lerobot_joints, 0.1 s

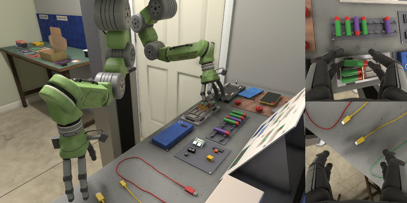R joints 71 -17 68 63 67 -154 50, 220 -570 83, 3 2 -100, 58 -82 0, 126, tips 18 -74 147, 18 74 147, -18 74 147, -18 -74 147. L joints -11 -62 83 85 40 -98 115, 413 88 72, 36 -24 -90, -31 -94 13, 59, tips 18 37 146, 18 -37 147, -18 -38 147, -18 39 146. Torso joints 731. Base. Camera 638 -876 537, -46 77 -44, 87 50 -3
{"right_j1.pos": 70.7, "right_j2.pos": -16.6, "right_j3.pos": 68.2, "right_j4.pos": 63.2, "right_j5.pos": 67.5, "right_j6.pos": -154.0, "right_j7.pos": 50.2, "right_grip.pos": 100, "right_thumb_x.pos": 18.4, "right_thumb_y.pos": -73.8, "right_thumb_z.pos": 146.7, "right_index_x.pos": 18.4, "right_index_y.pos": 73.6, "right_index_z.pos": 146.7, "right_middle_x.pos": -18.4, "right_middle_y.pos": 73.7, "right_middle_z.pos": 146.7, "right_ring_x.pos": -18.4, "right_ring_y.pos": -73.7, "right_ring_z.pos": 146.7, "left_j1.pos": -11.0, "left_j2.pos": -62.5, "left_j3.pos": 82.6, "left_j4.pos": 85.1, "left_j5.pos": 39.8, "left_j6.pos": -97.7, "left_j7.pos": 114.9, "left_grip.pos": 46, "left_thumb_x.pos": 18.5, "left_thumb_y.pos": 37.3, "left_thumb_z.pos": 146.4, "left_index_x.pos": 18.4, "left_index_y.pos": -37.3, "left_index_z.pos": 146.7, "left_middle_x.pos": -18.4, "left_middle_y.pos": -38.4, "left_middle_z.pos": 146.6, "left_ring_x.pos": -18.4, "left_ring_y.pos": 38.7, "left_ring_z.pos": 146.4, "t1.pos": 730.5, "forward.pos": 0.0, "left.pos": 0.0, "turn_left.pos": 0.0}

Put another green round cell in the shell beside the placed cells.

{"right_j1.pos": 70.7, "right_j2.pos": -16.6, "right_j3.pos": 68.2, "right_j4.pos": 63.2, "right_j5.pos": 67.4, "right_j6.pos": -154.0, "right_j7.pos": 50.2, "right_grip.pos": 100, "right_thumb_x.pos": 18.4, "right_thumb_y.pos": -73.8, "right_thumb_z.pos": 146.7, "right_index_x.pos": 18.4, "right_index_y.pos": 73.6, "right_index_z.pos": 146.7, "right_middle_x.pos": -18.4, "right_middle_y.pos": 73.6, "right_middle_z.pos": 146.7, "right_ring_x.pos": -18.4, "right_ring_y.pos": -73.6, "right_ring_z.pos": 146.7, "left_j1.pos": -10.0, "left_j2.pos": -65.4, "left_j3.pos": 82.5, "left_j4.pos": 87.5, "left_j5.pos": 37.4, "left_j6.pos": -96.4, "left_j7.pos": 119.4, "left_grip.pos": 47, "left_thumb_x.pos": 18.5, "left_thumb_y.pos": 37.9, "left_thumb_z.pos": 146.9, "left_index_x.pos": 18.4, "left_index_y.pos": -37.8, "left_index_z.pos": 146.8, "left_middle_x.pos": -18.4, "left_middle_y.pos": -31.0, "left_middle_z.pos": 145.6, "left_ring_x.pos": -18.4, "left_ring_y.pos": 30.7, "left_ring_z.pos": 146.4, "t1.pos": 730.5, "forward.pos": 0.0, "left.pos": 0.0, "turn_left.pos": 0.0}
